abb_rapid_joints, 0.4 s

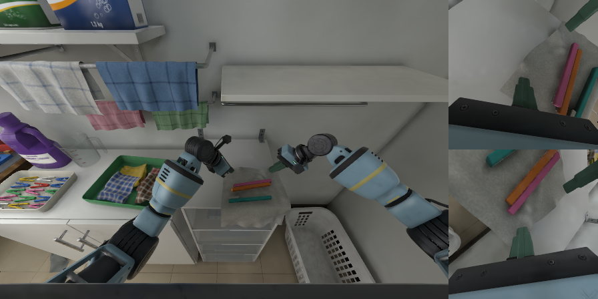R joints 67 43 -50 89 83 -70 49, 553 -201 913, 18 55 -82, 25 78 58, 0. L joints 54 -1 -30 86 34 -86 155, 554 -26 908, 27 -50 -82, -88 -47 0, 0. Torso joints 472. Base. Head 0 43. Camera 152 0 1397, 73 0 -68, 0 -100 0
T_ROB_R: MoveAbsJ [66.6,43.3,-50.0,89.4,83.1,-70.0,49.2], vmax, fine, tool0;
T_ROB_R: g_MoveTo 0.0;
T_ROB_L: MoveAbsJ [54.3,-1.0,-29.8,85.9,34.2,-86.3,155.4], vmax, fine, tool0;
T_ROB_L: g_MoveTo 0.0;
Set_torso [472.0];
Set_base [0.0,0.0,0.0];
Set_head [0.0,42.9];

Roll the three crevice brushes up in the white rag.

T_ROB_R: MoveAbsJ [66.1,42.8,-50.3,88.9,82.6,-69.6,49.5], vmax, fine, tool0;
T_ROB_L: MoveAbsJ [53.7,-0.8,-29.7,85.7,34.4,-85.6,154.8], vmax, fine, tool0;
T_ROB_L: g_MoveTo 0.5;
Set_base [0.0,0.1,0.0];
Set_head [-0.1,42.9];
